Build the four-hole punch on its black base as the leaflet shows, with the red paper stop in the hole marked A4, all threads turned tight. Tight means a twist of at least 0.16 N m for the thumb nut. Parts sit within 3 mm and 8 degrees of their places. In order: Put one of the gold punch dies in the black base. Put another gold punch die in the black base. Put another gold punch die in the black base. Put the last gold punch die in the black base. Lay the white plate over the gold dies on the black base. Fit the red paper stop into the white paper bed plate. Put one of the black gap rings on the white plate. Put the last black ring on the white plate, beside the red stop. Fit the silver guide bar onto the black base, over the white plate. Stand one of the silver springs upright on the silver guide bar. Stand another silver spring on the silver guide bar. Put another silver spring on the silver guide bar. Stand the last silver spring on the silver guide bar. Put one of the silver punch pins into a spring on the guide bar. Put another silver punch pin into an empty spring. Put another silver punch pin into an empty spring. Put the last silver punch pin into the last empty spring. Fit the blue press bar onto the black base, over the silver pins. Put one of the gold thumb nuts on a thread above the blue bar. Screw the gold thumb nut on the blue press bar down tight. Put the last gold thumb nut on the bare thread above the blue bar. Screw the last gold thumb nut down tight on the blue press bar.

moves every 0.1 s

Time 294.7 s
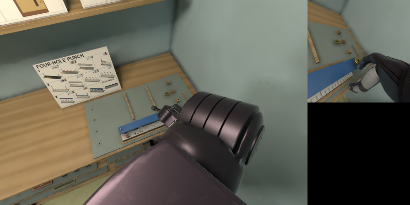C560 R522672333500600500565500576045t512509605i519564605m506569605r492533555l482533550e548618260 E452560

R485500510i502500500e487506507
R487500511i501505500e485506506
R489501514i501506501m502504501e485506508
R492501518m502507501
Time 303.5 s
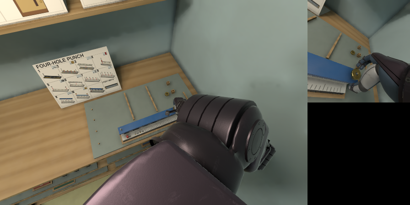C560 R528674343501600500489500599049t512509605i519569605m505570605r492533555l482533550e569605272 E452560

R498500499500442501500
R498500499499441501500
R499500499499449500500
R500499500499469500500
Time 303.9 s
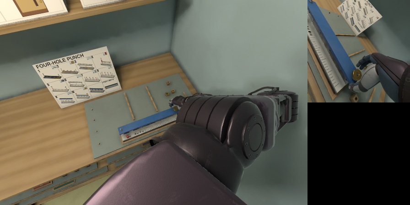C560 R528674342501600501426500567048t512509605i519569605m505570605r492533555l482533550e581583297 E452560

hold
hold
hold
R498499500t500503500i500496500m500497500
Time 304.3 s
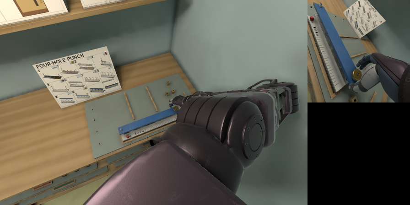C560 R528674342500600500424500564048t512509605i519569605m505570605r492533555l482533550e581579302 E452560

R498499501t500505500i500495500m500495500
R498499501i500495500
Rt500504500i500495500m500495500
Rt500504500i500496500m500496500
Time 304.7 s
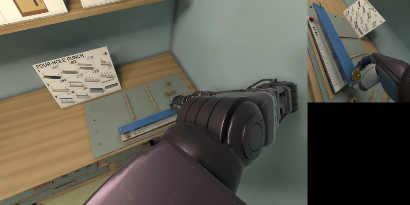C560 R527673342500600500424500564037t513514605i519563605m505564605r492533555l482533550e580579302 E452560

Rt500504500i500496500m500496500
Rt500504500i500496500m500496500
Rt500504500i500496500m500496500
Rt500504500i500496500m500496500
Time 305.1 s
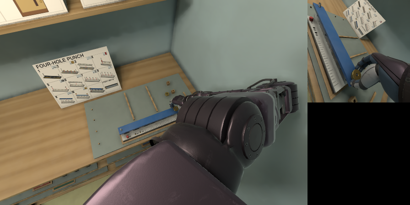C560 R527673342500600500424500564028t513518605i519558605m505559605r492533555l482533550e580579302 E452560

Rt500505500i500496500m501496500
Rt500500499i500498500m501496500
Rt500505499m500499500
Rt501516496i499493498m499494498r500501498l500500499
R499500499500501500500t502526492i499488497m499489496r500500497l501500498
R498500499500509500500t503528490i499487496m500487495
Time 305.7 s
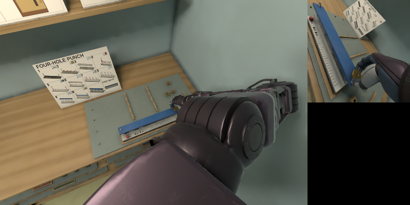C560 R527673342500600500424500565023t512521604i520556605m505557605r492534554l482533549e580579302 E452560

R498499500500517500500t504528489i498486495m500486494r500500498l501500498
R499499500500523500500r500500498l500500498e501522468
R499499500500524500500i498487496r500500498l500500498
R498499500501525500500r500500498l500500498
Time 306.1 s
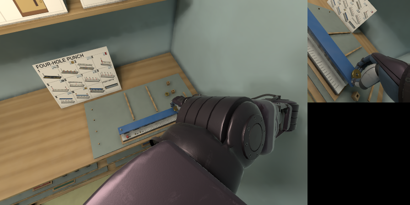C560 R527673342500600499443500582022t512522604i520556605m505557605r492534551l482533547e581587291 E452560

R498499500501525500500
R498499499500525500500r500500498l500500498
R498500500500525500500
R498500500500524499500e481525476
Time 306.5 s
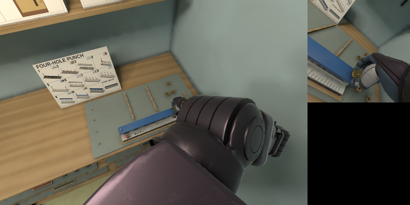C560 R527673342500600500470500595022t512522604i521556605m505557605r492533549l482533545e576598278 E452560

R498499500500524499500t504527490i497486495r499501499l500501499
R498499500500524500500
R498499500500525500500
R498499499500525500500
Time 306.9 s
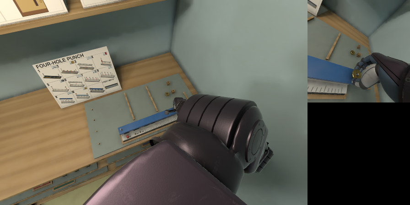C560 R527673343500600500506500600022t511522604i520556605m505557605r491534548l482534544e567607269 E452560

R499499499500524499500t506527489r500501499l500501499
R499500499500518499500
R499500499500498500500
Rt509527490m499485494r500501499
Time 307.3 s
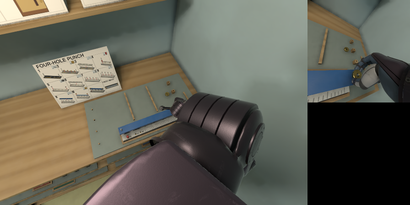C560 R528673343500600500526500597021t513523604i520555605m505558605r492535547l482535543e560612266 E452560

hold
R500499499t503526490
hold
R500499499500501500500
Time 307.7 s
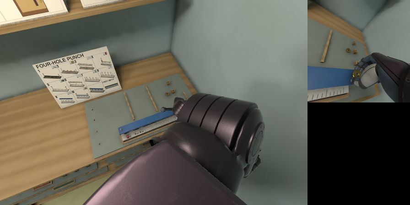C560 R527673343499600500521501598021t516523604i520555605m505557605r492536547l482535543e562611267 E452560

R500499499500509500500
R500499499500520500500
R500499499500519499500t501526490m500485493
R500499498500511499500
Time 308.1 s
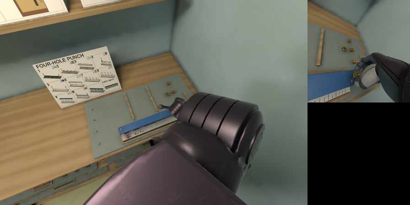C560 R527673343499600500538501593021t513523604i520554605m505558605r492536547l482535543e555615265 E452560

hold
hold
R501499498500506500500
R501499498500512500500
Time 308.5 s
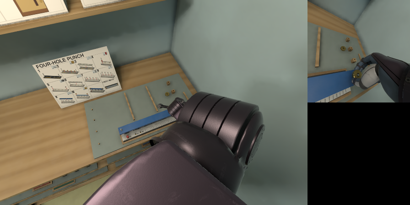C560 R527673342499600500542501591021t512523604i520555605m506558605r492536547l482535543e554616264 E452560

R501499498500511500500
Rt507525491m499483493
hold
hold
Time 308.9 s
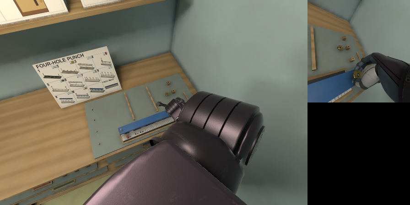C560 R527673343499600500550501587021t511523604i520554605m507558605r492536547l482535543e550617264 E452560

R501500498500506499500e497502502
R501500498500511499500
Rt508526490i498488496m498482492
R501499498499505500500
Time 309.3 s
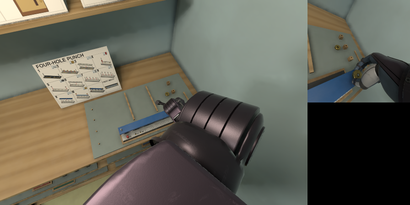C560 R527673343499600500557500582021t511523604i520554605m507558605r492536547l482535543e548618264 E452560

hold
hold
Rt509526490m497482492
Rt505514497i498494499m498490497
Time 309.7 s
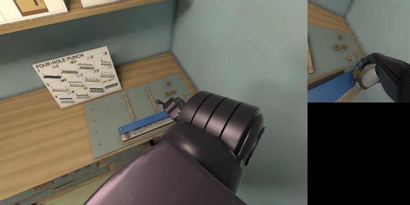C560 R527673343499600500558501581021t511523604i521554605m507558605r492536547l482535543e548618264 E452560

Rt499500500i499500500m501500500
R501498497t500498500i500502500m501502500
R501497497t500496500i500504500m501504500
R500493501500499500500t501489500i500510500m499509500r500500501l500500501
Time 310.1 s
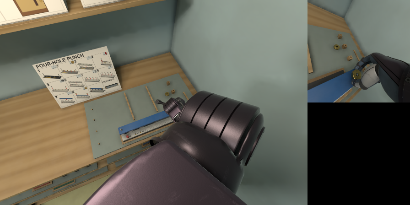C560 R527673343499600500559501581026t511521604i521557605m508561606r492536547l482535543e548618264 E452560

R498487506500498500500t501488500i500513500m498511500r500498505l500498504
R496489518501494500500t501492500i499511500m498506500r500499504l500499503
R492503534500489499500t501497500i499504500m499501500r500498504l501498503
R490516546500484499500m499498500r500500504l501499503
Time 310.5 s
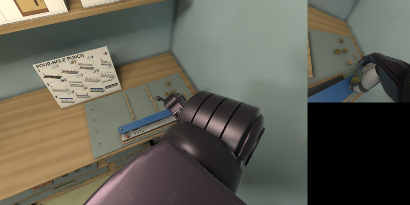C560 R526670349499600500552500585048t512510604i520570605m506570606r492534551l482533546e548618271 E452560

R489523550500483500500l501500503
R489525550501482500500r500501503
R489526549501482500500r500500502l500500501
R489525546501482500500l500500501
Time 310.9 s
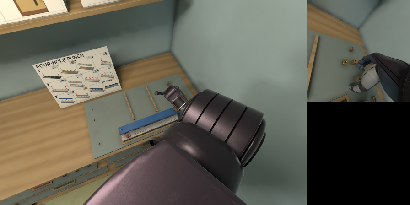C560 R523679366500600500534500594047t512510604i520569605m505569606r492534555l482533549e545616288 E452560

R491525542501484500500
R493523533501487500500l500500501
R496519520501492500500
R498512508
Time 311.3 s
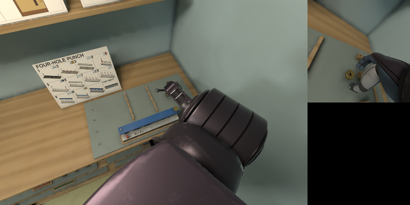C560 R520689381500600500514500599047t512510604i520569605m505569606r492534555l482533550e538613302 E452560

hold
R499501499
hold
hold
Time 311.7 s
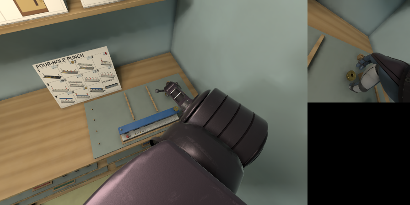C560 R519691382500600501513499599047t512510604i520569605m505569606r492534555l482533550e536613304 E452560

R499506501t500505500i500495500m500494500
R498513501
R498515501t500505500i500495500m500494500
R499512500t500504500i500495500m500494500
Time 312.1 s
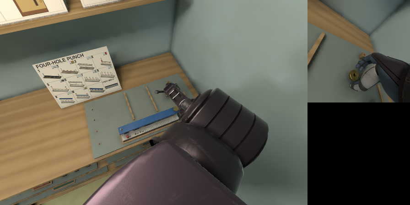C560 R519694383500600501513499599038t512513605i520565606m505564606r492534555l482533550e532613306 E452560

R500507500t500504500i500495500m500494500
R500504499t500504500i500494500m500494500
Rt500504500i500494500m500494500
Rt500504500i500494500m500499499
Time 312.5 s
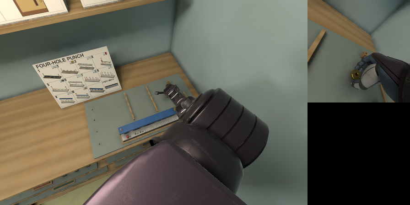C560 R519697383500600501513499599028t512518605i520559606m505557606r492534555l482533550e529612308 E452560

Rt500502500i500494500
Rt501505499i500498499m500496498
Rt501510497i499496498m500494498r500500498l500500498
Rt501507498i499498498m500495499
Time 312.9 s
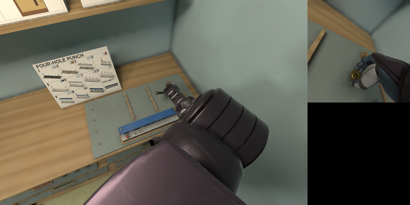C560 R519697383500600501513499599024t513519604i520556605m505555605r492534555l482533550e529612308 E452560

Rt501508498i499497499r500500497l501500498
R499499499t501509498i500496499l501500498
Ri500495499r500500498
R499498499m500495498r500500498l500500498
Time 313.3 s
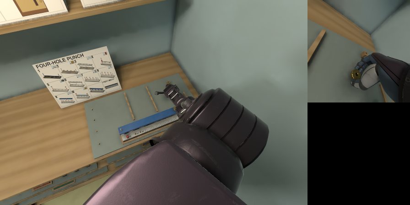C560 R519697383500600501513499599024t513519604i520557605m505555605r492534552l483533547e529612308 E452560

R499495499r500500498l500500498
R498489497500499500500r500500498
R496481495500498500500
R490476489500493500500r500500498l500501498
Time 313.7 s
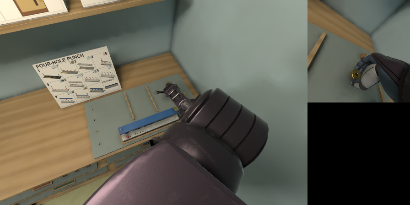C560 R519694382500600501512499599024t513519604i520556605m506555605r492534550l482533545e534613305 E452560

R483476481500487500500
R477481474500482500500t500511498i499495499m500494498r500501498e530498485
R474485472500480500500t500513497i499494498l500501499
R473488472499479500500m499493498
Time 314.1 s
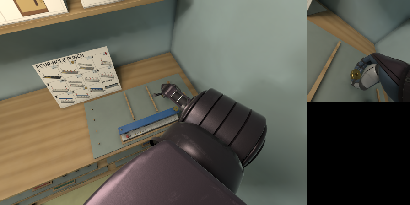C560 R511686374501600501492499600023t513520604i520556605m506555605r492534548l482534543e545613298 E452560

R474489472499479501500t501513497r499501499
R474489472499479501500i499494499
R474489472500480500500
R474489473500480500500
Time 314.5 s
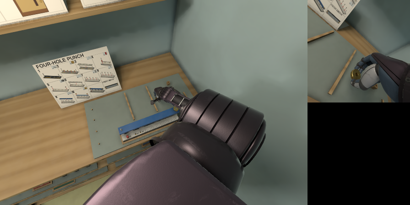C560 R501681363500600500465500594023t512520604i520556605m505554605r491535547l482535543e552611296 E452560

R474489473500480500500
R474489473499480501500
R474488473499479501500
R474488473500479500500
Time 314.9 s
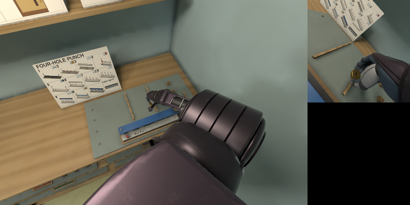C560 R491677353500600500441500581023t512520604i520556605m505554605r491535547l482535543e556608298 E452560

R474489473500480500500
R473489472500480500500
R474488473499480500500
R474488473499479500500
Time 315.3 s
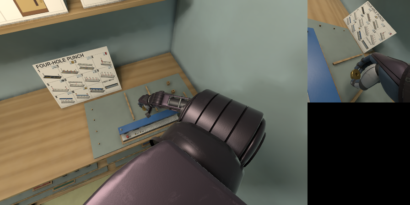C560 R481673342500600501421500562023t513520604i520556605m505554605r491535547l482535543e557605302 E452560

R474488473499479500500
R474488473500480500500
R474488473500480500500
R474489472500480501500
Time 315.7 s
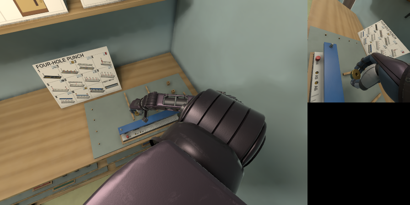C560 R472668332501600501408500538023t513520604i520556605m505554605r491535547l482535543e554603308 E452560

R474489473499480500500
R474488473499480500500
R474488473500480500500
R473489472500480500500
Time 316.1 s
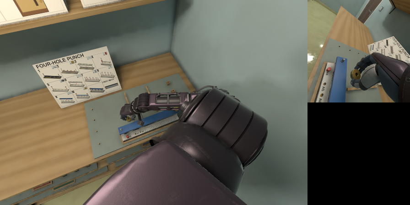C560 R463665323500600500401500515023t513520604i520556605m505554605r491535547l482535543e549602313 E452560

R473490472500479500500
R476494476499483500500
R483502482499488500500
R490507489499494500500
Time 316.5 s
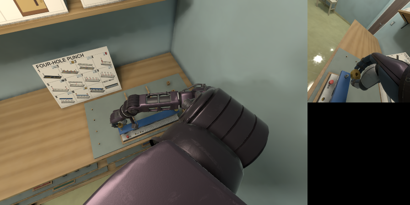C560 R453662312500600500401500489023t513520604i520556605m505554605r491535547l482535543e541604316 E452560

R496507495
R499505498
hold
hold
